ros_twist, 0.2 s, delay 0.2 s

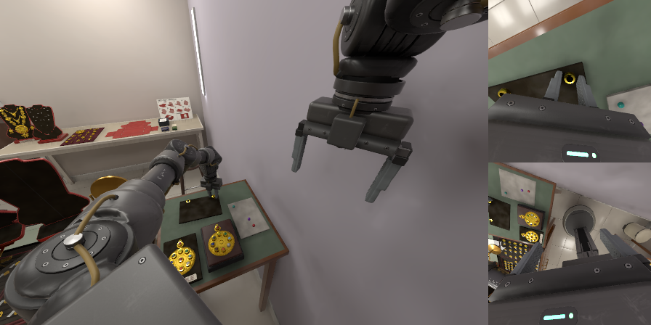R 380 75 538, 0 0 -100, 0 -100 0, 110. L 536 617 25, 0 0 -100, 43 -90 0, 29. Base. Camera 120 56 716, 65 52 -56, 62 -78 0

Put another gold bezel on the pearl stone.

right_twist: {linear: {x: 0.000, y: 0.000, z: 0.000}, angular: {x: 0.00, y: 0.00, z: 0.00}}
right_gripper: {position: 0.110}
left_twist: {linear: {x: 0.000, y: 0.000, z: 0.000}, angular: {x: 0.00, y: 0.00, z: 0.00}}
left_gripper: {position: 0.000}
cmd_vel: {linear: {x: 0.000, y: 0.000}, angular: {z: 0.00}}
